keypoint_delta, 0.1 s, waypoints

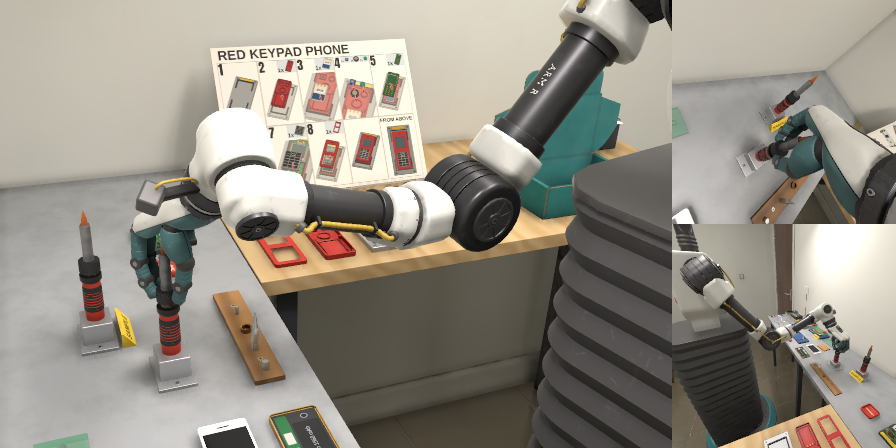R -189 461 786, 0 100 -1, -81 1 59, 18, tips 14 28 124, 24 61 125, 6 61 125, -10 43 56, -22 42 51. Base. Camera 583, 1 42 91, 100 -3 0

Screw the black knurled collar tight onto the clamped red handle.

R501500498475500503526500503t503513497i498494498m500493497r500501500l500500500 B500500500
